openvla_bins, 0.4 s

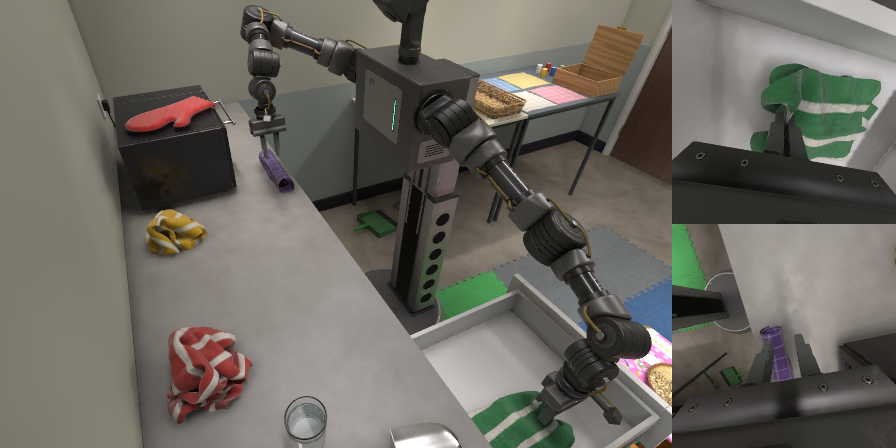R -217 -240 1347, 7 87 49, -90 27 -34, 30. L 487 448 921, -13 81 58, -90 15 -41, 4. Camera 1739, 0 -78 -63

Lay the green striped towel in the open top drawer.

128 128 128 128 128 128 69 108 108 99 121 118 141 0
